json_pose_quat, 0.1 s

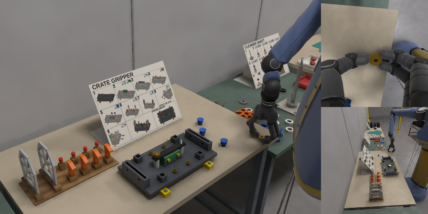R 244 -558 4, 1 0 -100, -87 49 -1, 21, tips 0 -22 158, 15 21 160, -15 21 160. Base. Camera 273 826 919, 27 -82 -50, -95 -32 1
{"arm": {"position": [0.244, -0.558, 0.004], "rotation": [0.003, -0.506, 0.863, -0.004], "gripper": 0.021, "thumb": [0.000, -0.022, 0.158], "index": [0.015, 0.021, 0.160], "middle": [-0.015, 0.021, 0.160]}, "base": [0.000, 0.000, 0.000]}

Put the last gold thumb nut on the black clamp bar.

{"arm": {"gripper": 0.003, "thumb": [0.000, -0.017, 0.155], "index": [0.015, 0.016, 0.157], "middle": [-0.015, 0.017, 0.157]}, "base": [0.000, 0.000, -0.001]}
